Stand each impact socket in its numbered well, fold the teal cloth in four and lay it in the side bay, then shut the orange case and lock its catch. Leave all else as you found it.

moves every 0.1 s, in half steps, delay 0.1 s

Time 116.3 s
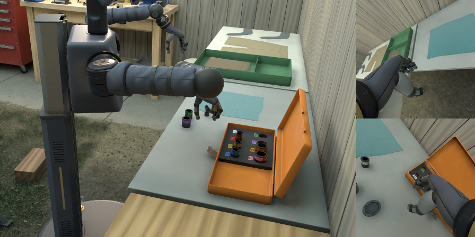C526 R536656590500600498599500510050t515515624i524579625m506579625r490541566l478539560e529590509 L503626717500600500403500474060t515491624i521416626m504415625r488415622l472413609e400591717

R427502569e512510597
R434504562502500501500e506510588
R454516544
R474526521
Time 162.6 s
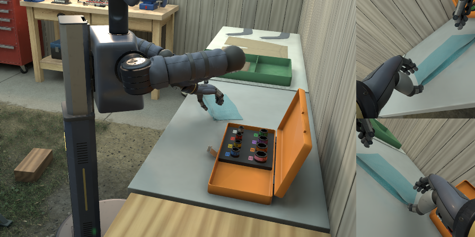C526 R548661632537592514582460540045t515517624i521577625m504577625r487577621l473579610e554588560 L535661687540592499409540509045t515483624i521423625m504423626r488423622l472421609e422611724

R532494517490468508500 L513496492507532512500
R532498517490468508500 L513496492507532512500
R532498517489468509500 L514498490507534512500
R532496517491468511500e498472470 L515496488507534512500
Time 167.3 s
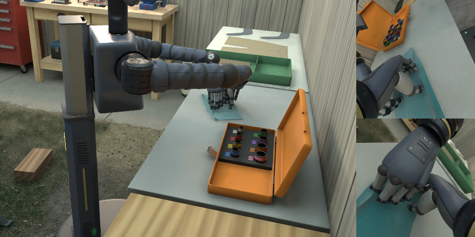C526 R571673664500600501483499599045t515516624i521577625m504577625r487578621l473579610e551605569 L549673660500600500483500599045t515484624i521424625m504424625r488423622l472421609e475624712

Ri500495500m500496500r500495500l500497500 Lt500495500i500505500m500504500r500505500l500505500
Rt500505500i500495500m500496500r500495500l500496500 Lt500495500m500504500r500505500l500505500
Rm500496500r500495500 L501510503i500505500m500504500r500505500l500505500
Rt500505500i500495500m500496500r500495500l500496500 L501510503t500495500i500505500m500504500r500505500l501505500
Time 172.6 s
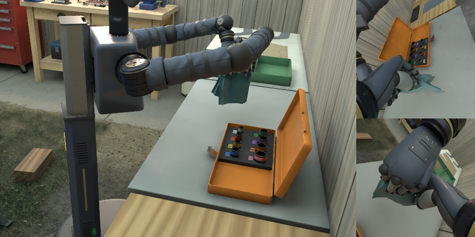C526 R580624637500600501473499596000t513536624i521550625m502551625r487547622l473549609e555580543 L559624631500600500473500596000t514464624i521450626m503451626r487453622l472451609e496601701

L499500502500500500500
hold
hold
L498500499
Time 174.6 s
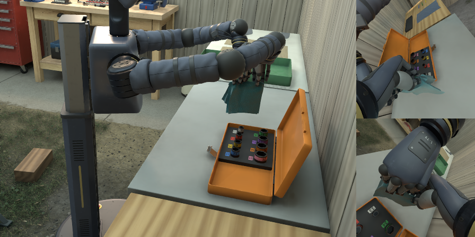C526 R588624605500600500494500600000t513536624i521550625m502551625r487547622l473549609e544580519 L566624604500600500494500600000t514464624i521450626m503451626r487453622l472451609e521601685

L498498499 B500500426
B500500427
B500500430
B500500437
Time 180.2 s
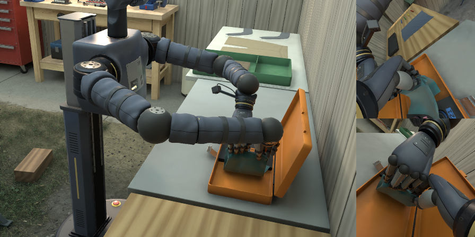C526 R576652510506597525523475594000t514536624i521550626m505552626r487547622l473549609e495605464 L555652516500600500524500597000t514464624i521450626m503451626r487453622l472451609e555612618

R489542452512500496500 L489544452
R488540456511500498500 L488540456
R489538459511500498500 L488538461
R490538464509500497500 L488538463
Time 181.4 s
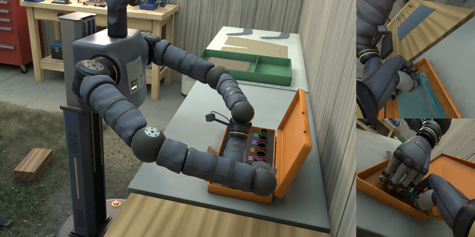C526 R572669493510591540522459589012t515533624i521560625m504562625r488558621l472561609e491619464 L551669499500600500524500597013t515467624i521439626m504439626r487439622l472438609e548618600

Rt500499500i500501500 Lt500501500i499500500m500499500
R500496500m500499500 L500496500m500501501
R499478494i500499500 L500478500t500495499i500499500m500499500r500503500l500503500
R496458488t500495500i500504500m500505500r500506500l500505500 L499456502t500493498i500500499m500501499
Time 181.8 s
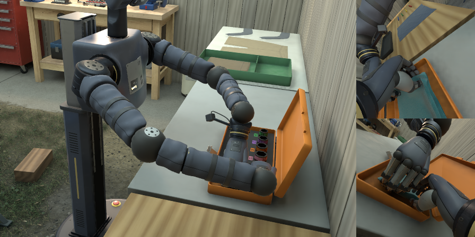C526 R572668493510591540521459589017t515531624i521563625m504563625r487562622l473565609e490619464 L551668499500600500524500597017t515469624i521437625m504437626r487438621l473435610e548618600

R494448487499504502500t500486500i500513500m500513500r500513500l500512500 L498442511500498500500t500497499i500499499m500499499r500500501l499500500
R496448492496506502500t500479500i500521500m500521500r500519500l499517500 L494438523500494500500t500506500i500496500m500496500r500494500l500494500
R499456502491514506500m500516500r500513500l501514500 L490440547500488500500t500511502i500494501m500494501r500491500l500492500
R498466511486522510500t500490500r500510499l501507500 L485444572502484501500t500510501r500492500l501493500e529462575
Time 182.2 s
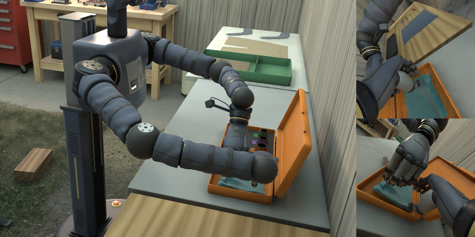C526 R571657491510592537525461589048t515516624i521579625m504579625r487578622l472579610e488614460 L550655502500600500521500598018t515468623i521434625m504434625r487436622l472434610e550613603

R497468515483528510500m500503500l501504500 L485446586502480501500e527462585
R499466516482530509500l500503500 L486450589500480500500m500499500l500498500e520466588
R499466516482530509500 L490460587499480502500
R501466517483528510500 L496472589501478503500
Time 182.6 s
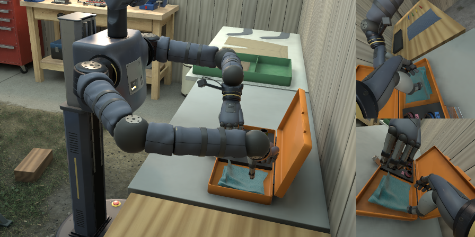C526 R571650493509597523547476585060t515509624i521584625m504584625r487584621l473586609e481607454 L547644521501600500506500600029t515475624i521431625m504431625r487430622l473429610e556605622

R502466518483528510500 L504482594502476501500
R502466518483530510500 L508490599502472501500
R504464519483530510500 L510494600502472501500
R507462519483530510500 L511496602500474500500e479490599
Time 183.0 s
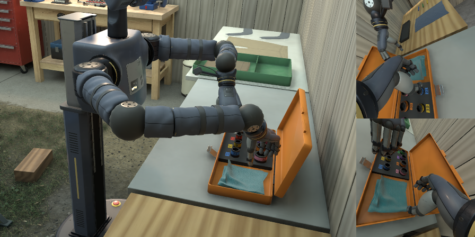C526 R571644496505599510564489576060t515509624i521584625m504584625r487584621l473587609e479597453 L548641539500600500489500599030t515475624i521431625m504431625r487430622l472428610e556603643

R509460518487532508500 L511498602500474500500e471490604
R510460517495534504500 L511498602502474501500
R513458516499534502500 L510496600502474501500
R518458517500536500500 L510496600502474501500
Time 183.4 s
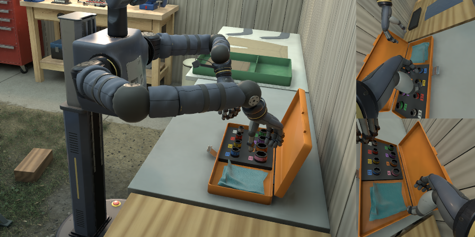C526 R573634500500600500583500556060t515509624i521584625m504584625r487584621l473587609e481586455 L550640565500600499466501594030t515475624i521431625m504431625r487430622l472428610e550601665

R522456517500536500500 L511496602502474501500
R524454518500536500500e515452524 L511496602502474501500
R524454518500536500500 L511496602500474500500
R522454517500536500500 L511496602500474500500
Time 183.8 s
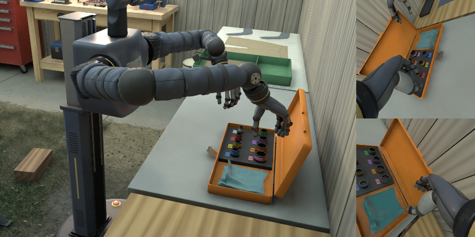C526 R578624504500600500595500532060t515509624i521584625m504584625r487584621l473587609e483577459 L553639588500600499448500585030t515475624i521431625m504431625r487430622l472428610e537601686

R523460513500536500500 L510496600503474499500
R525466512500536500500 L510496600503474499500
R534468511500534500500 L511496599502474501500
R545472508500532500500 L511496592500476500500
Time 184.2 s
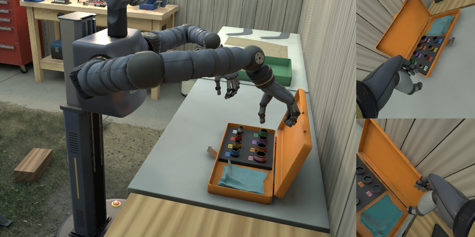C526 R583617507500600500600500508060t515509624i521584625m504584625r487584621l473587609e488569466 L555638607500600500433500574030t515475624i521431625m504431625r487430622l472428610e517600703

R567480501500532500500e548482561 L509498573500480500500
R581490494500530500500 L505498549502486501500
R572496493498524499500 L505500525
R553502492498516499500 L503500507
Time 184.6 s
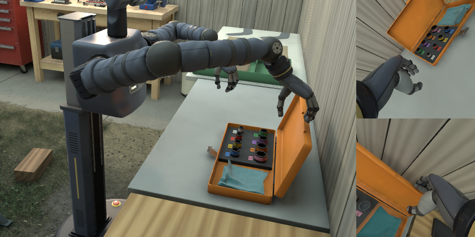C526 R599612507500600500598500481060t515509624i521584625m504584625r487584621l473587609e498565479 L557637625500600500422500563030t515475624i521431625m504431625r487430622l472428610e501598710

R526502493500508500500 L500500500500500500500
R506500499
hold
hold
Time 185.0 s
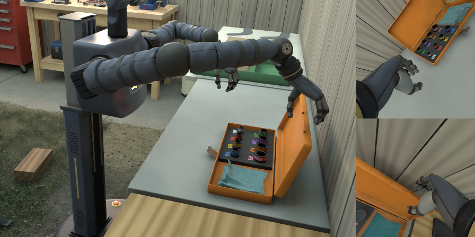C526 R604612506500600500597500476060t515509624i521584625m504584625r487584621l473587609e504568485 L557638625500600500422500563030t515475624i521431625m504431625r487430622l472428610e500598711

hold
hold
hold
R498520499
R500542500
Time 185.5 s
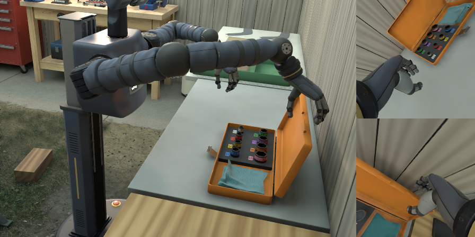C526 R604612506500600500597500476060t515509624i521584625m504584625r487584621l473587609e504567485 L557638625500600500422500563030t515475624i521431625m504431625r487430622l472428610e500598711

R501552498
R498550499498500499500e498510492
R477530506497500493500
R453508512496500488500
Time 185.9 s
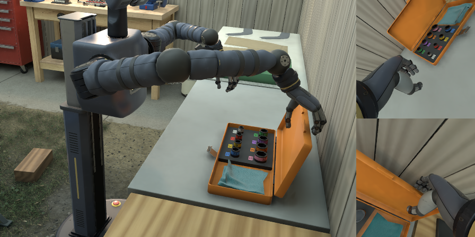C526 R604622506500600500597500476060t515509624i521584625m504584625r487584621l473587609e504571483 L557638625500600500422500563030t515475624i521431625m504431625r487430622l472428610e500598711

R438496514496500481500
R433496513495500475500
R432500515493500471500
R431504516493500471500l499499500e453482466
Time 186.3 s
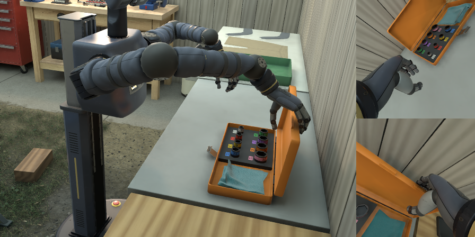C526 R592623509515599496596485476060t515509624i521584625m504584625r487585621l473587609e494565474 L557638625500600500422500563030t515475624i521431625m504431625r487430622l472428610e500598711

R431510514495500472500e457494467
R430514508495500472500
R427516504493500474500
R426520503493500474500
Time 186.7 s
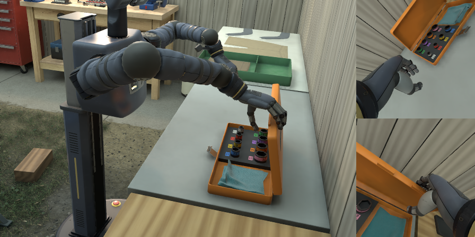C526 R580624511534594491591465478060t515509624i521584625m504584625r487585621l472586609e484564465 L557638625500600500422500563030t515475624i521431625m504431625r487430622l472428610e500598711

R430530508494500477500e485530476
R436540513495500479500e500532486
R442548514495500482500e511540491 L500500500
R447554515497500486500e517560490
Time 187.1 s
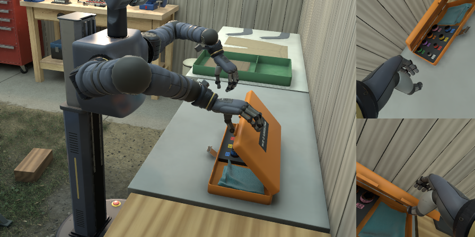C526 R563630513553584487581445480061t515508624i521584625m504584625r487585621l472586609e480571459 L557637625500600500422500563030t515475624i521431625m504431625r487430622l472428610e500598711

R453558512496500488500e519576489
R457560510497500491500e515584488
R466558508497500493500e507590490
R476554508499500494500t501502500e499584490
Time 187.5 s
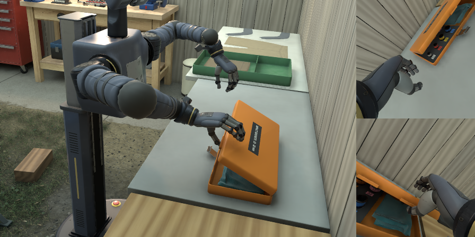C526 R552643515561578485575437481061t515508624i521584625m504584625r487585621l472586609e484587457 L557637625500600500422500563030t515475624i521431625m504431625r487430622l472428610e500598711

R482550505e501564496
R488542504499500497500e497554498
R492536502e494546498
R493532500e494534498
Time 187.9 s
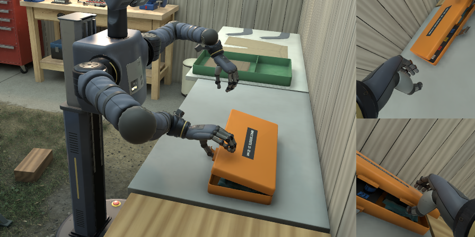C526 R548653517564575484573434482061t515508624i521584625m504584625r487585621l472586609e484603456 L557637625500600500422500563030t515475624i521431625m504431625r487430622l472428610e500598711

R494524501t500503500
R497516501
R499512502t499503501
R499510502
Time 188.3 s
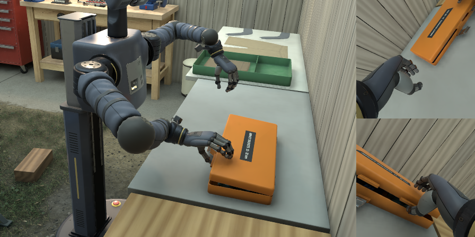C526 R547659517564575484573434482061t516509624i521584625m504584625r487585621l472586609e483608456 L557638625500600500422500563030t515475624i521431625m504431625r487430622l472428610e500598711

R498510499
R501510498
R503510499
R504510498t500498500
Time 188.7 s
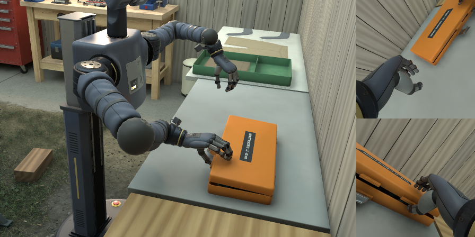C526 R546661517564575484573434481057t515512625i521584625m504584625r487585621l472586609e483609456 L557637625500600500422500563030t515475624i521431625m504431625r487430622l472428610e500598711

Rt501498500
R503504499
R500504500
Re494510498 L502500497
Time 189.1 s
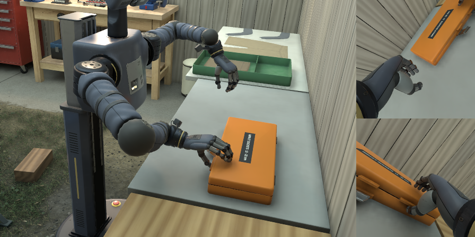C526 R546662517564575484573434481062t515507625i521584625m504584625r487585621l472586609e483610456 L557638625500600500422500563030t515475624i521431625m504431625r487430622l472428610e500598711

R500502500t500503499 L511500481500504500500
R501504498t500504499e489514495 L521502461500510500500
Re491512496 L533504440500516500500
R498504499t500498500i500504500m500504500r500505500l501502500 L541504424500518500500
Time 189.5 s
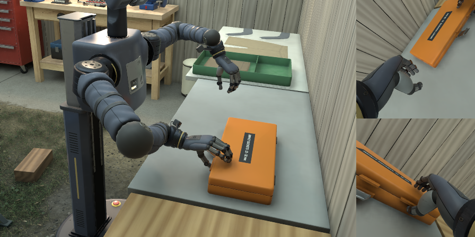C526 R546663517564575484573434482061t515508624i521584625m504584625r487585621l472586609e482613456 L558637622500600500424500565030t515475624i521431625m504431625r487430622l472428610e506599708

R484500506t500488500i500513500m500513500r500512500l501508498e500504500 L546504417500520500500e593502444
R469498513500498500500t500478498i500520499m500520500r500517500l500514495 L547504416500520500500
R472496520501492503500t500481499i500516499m500517500r500517500l500512495 L545502415498520499500
R483494525499486504500l499510495 L543504414498520499500
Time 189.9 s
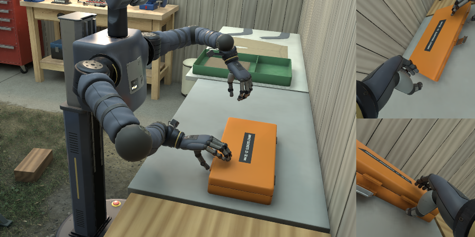C526 R543663518564575484573434482084t515498624i521597625m504597625r487596621l473594607e481614456 L569639603499600500435499576030t515475624i521431625m504431625r487430622l472428610e526600696

R494490537500478507500t500497500 L547502416499520497500
R499490548501470510500e504472498 L547504416499522497500
R502488554501468510500e512466501 L544506416500522500500
R501488556501466510500e511466502 L538508417500522500500
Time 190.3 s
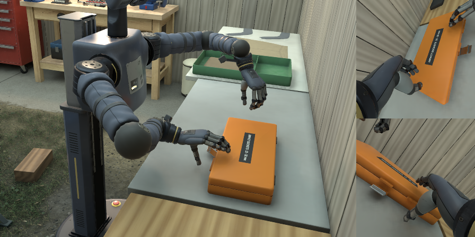C526 R541661525562578492578437492096t515487623i521605624m504606625r487606621l472604603e481611455 L578639586500600500447500585030t515475624i521431625m504431625r487430622l472428610e542602680

R503490553502468508500e507472500 L530512426498518499500
R504494551502470508500e511474502 L520518434498514499500
R508498553500470507500e519476511 L512526438498510499500
R513502557498472506500e528480519 L508530441498510499500e520512446
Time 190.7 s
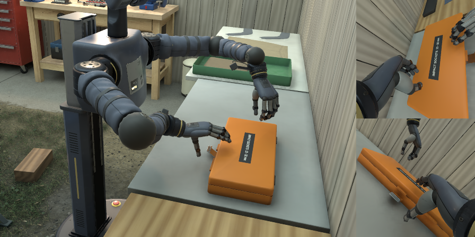C526 R541660538556582507581443511096t515487623i521605624m504606625r487607621l472604602e484605456 L586642569499600500460499592030t515475624i521431625m504431625r487430622l472428610e550604664

R514508558497472508500e532484521 L505534443500510500500e516510448
R515508553498474506500e529488522 L502534443500510500500
R510508543499478504500e524488518 L499530451499510497500
R506506531499484504500 L500522464499508497500
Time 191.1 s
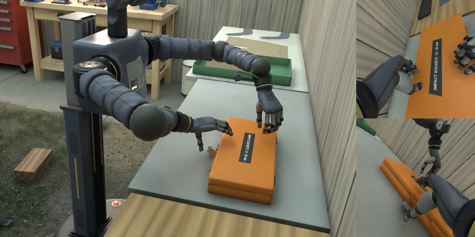C526 R544661551549585518580448530096t515487623i521605624m504606625r487607621l472604602e491601461 L587649555499600500468499595030t515475624i521431625m504431625r487430622l472428610e554607651

R503502517501492503500 L501512481
hold
hold
hold
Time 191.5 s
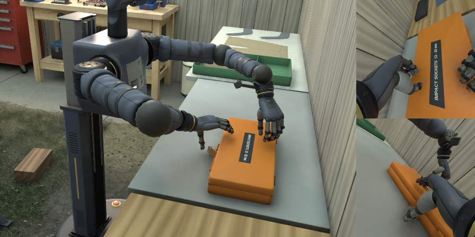C526 R545662556545587522578450538096t515487623i521605624m504606625r487607621l472604602e493599463 L588653549500600500472500596030t515475624i521431625m504431625r487430622l472428610e555608647

R512506496 L499512502
R526510493 L499526502499500502500
R529500493 L501526503
R526484493 L502518501
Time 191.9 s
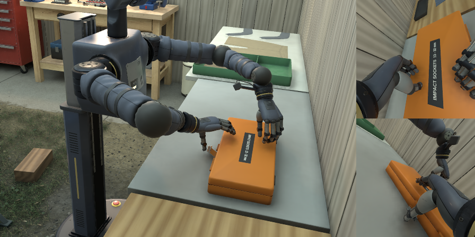C526 R548663556545587522578450538096t515487623i521605624m504606625r487607621l472604602e493600463 L587656549500600500472500596030t515475624i521431625m504431625r487430622l472428610e555610647

R523476494 L500514500
R522474496t499502501e502474504 L500514500
R521480495e502474504 L499514502
R518486495
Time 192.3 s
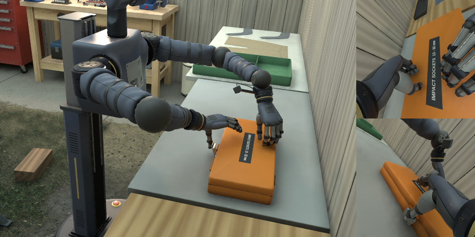C526 R552659554545587522578450538096t516487623i521605624m504606625r487607621l472604602e493596463 L588658549500600499472500596030t515476624i521431625m504431625r487430622l472428610e555611647

R518494495
R519496496
R519498493 L500514500500500500500
R519500493t496504501 Lt501500501i501500500
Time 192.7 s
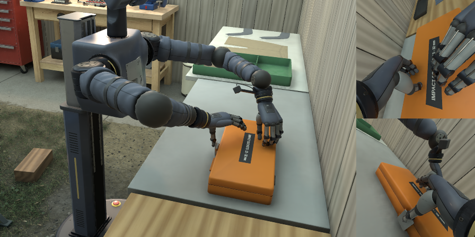C526 R556657554545587522578450538096t518484622i521605624m504606625r487607621l472604602e494593464 L587658549500600499472500596030t514476624i521431625m504431625r487430622l472428610e555611647

R522502493t494507502
R523504494t492509503
R519504493t490513504
Rt488516505
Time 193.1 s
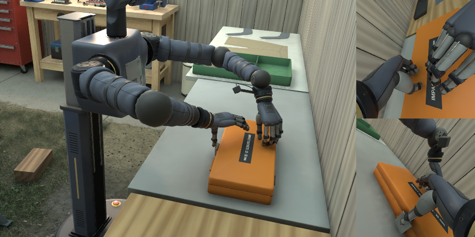C526 R558656553544587522579451537096t522478619i521605624m504606625r487607621l472604602e494593464 L587658549500600500472501596029t514475624i522431625m504431625r487430622l472428610e555611647

Rt487519506 Lt502501500i499500500
R514504493t486520506
Rt486521506 Lt503502500
Rt485522506
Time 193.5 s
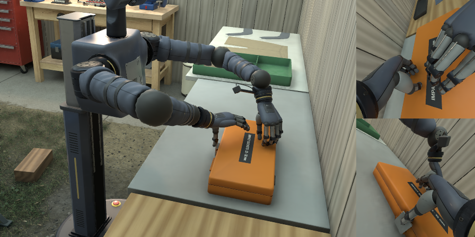C526 R558656553543587522579451537096t521480620i521605624m504606625r487607621l472604602e494593464 L587658549500600500472500596029t514475624i521431625m504431625r487430622l472428610e555611647

R522504493t485523506 L502518501
R528504490t485524506 L502520501
R528504490t485526506 Lt504502501
Rt482529506 L503520499i501500500
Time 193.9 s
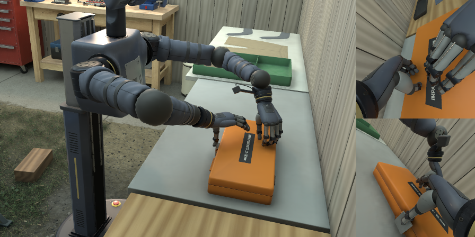C526 R559656553543588522579452537096t521480620i521605624m504606625r487607621l472604602e494593464 L587658549501600499472501596029t514475624i521431625m504431625r487430622l472428610e555611647

Rt481531506
Rt481533506
R523504491t480534505 L503518499t505506501i500497500m500496500r500496500l500496500
R509500494t479536505e497504498 L501500498t505517501i500488500m500488500r500488500l501490500
R491496499t479537504e493502493 L500476500t505523500i499483500m500486500r501488500l501488500
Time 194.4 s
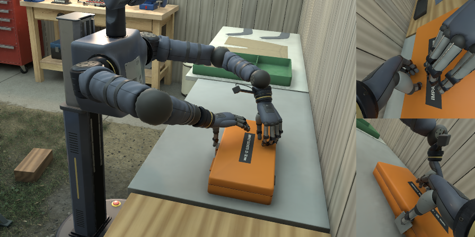C526 R558657553542588522580452537096t520481620i521605624m504606625r487607621l472604602e494592464 L587658549501600500472501596030t514475624i521430625m504430625r487429622l472428610e555611647

R480486501t480535503e489496491 L502448504t501517500i500488500m500489500r500489500
R477470499e485486490 L498434511t497504500i500495500r500495500l500494500
R483446486e470464480 L485442533t497497500
R490430469t494512500e453442473 L478454558t497495500
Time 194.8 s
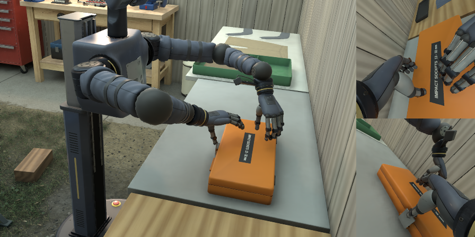C526 R553654554544587522579451537090t507501625i521605624m504606625r487607621l472604602e493590463 L587648550500600500472500596065t518496625i521415626m504416625r487416622l473415610e555607649

R481440453496500507500t511481500 L474460579
R472458438492502516500t515473499 L466464590
R467476423490506522500t513477498 L465468592
R466486414488506525500t507488498e417442480 L468472587
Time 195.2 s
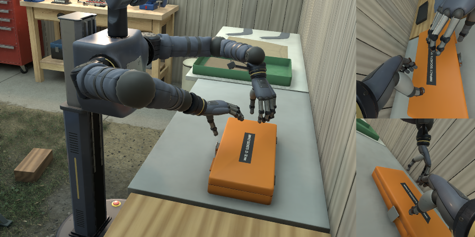C526 R549642543540590519581456538091t508500625i521605624m504606625r487607621l472604602e480576457 L581639566500600499472501596061t515491625i521415626m504416625r487416622l473413610e550603665

R467490416488506525500e419460481 L475478570
R469492421489506527500e426472484 L482484548
R475494437491506521500e445478492 L491492525
R481496456493504514500e463488494 L497496508
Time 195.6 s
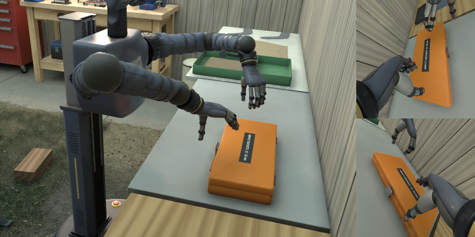C526 R541639525523597510590475536096t515488623i521605624m504606625r487607621l472604602e462567453 L575634582500600499472501596060t515491625i521415626m504416625r487416622l473413610e542602679

R490500476 L502500501
hold
R500500500499500502500
hold
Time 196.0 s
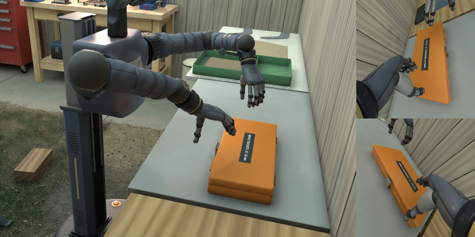C526 R538639518517598507592482535096t515488623i521605624m504606625r487607621l472604602e456566452 L575634583500600499472500596060t515491625i521415626m504416625r487416622l473413610e542601680

R500500500
hold
hold
hold
